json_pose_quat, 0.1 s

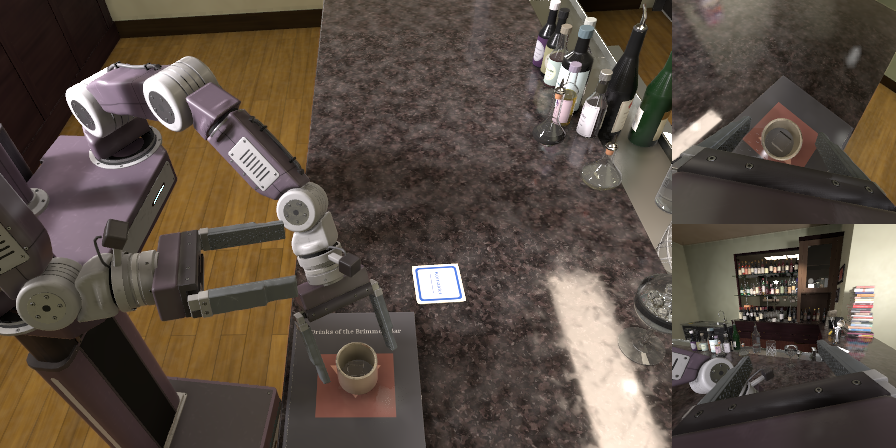R 497 -208 369, 94 34 -7, 35 -91 23, 110. L 575 -179 92, 33 -48 -81, -82 -57 0, 110. Camera 659 -610 861, -15 68 -72, 99 14 -7
{"right": {"position": [0.497, -0.208, 0.369], "rotation": [0.041, -0.701, -0.209, -0.680], "gripper": 0.110}, "left": {"position": [0.575, -0.179, 0.092], "rotation": [0.142, 0.844, -0.441, 0.271], "gripper": 0.110}}

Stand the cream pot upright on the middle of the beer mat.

{"right": {"rotation": [0.040, -0.701, -0.210, -0.680]}, "left": {"position": [0.575, -0.180, 0.088]}}
